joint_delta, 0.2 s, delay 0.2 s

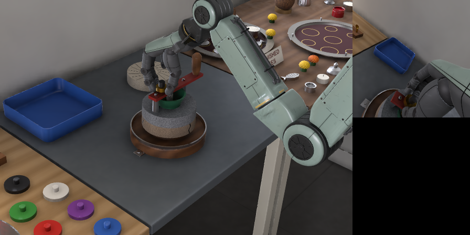R joints 71 16 115 0 -94 0, 276 -519 163, 0 0 -100, 32 -95 0, 23, tips 18 34 148, 32 74 150, 8 78 150, -13 52 67. Torso joints 716. Base. Camera 871 519 854, -44 -71 -55, -86 50 4

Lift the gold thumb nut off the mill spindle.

R500500500500500500510t501496500i499507500m500505500r500498506 B500500500
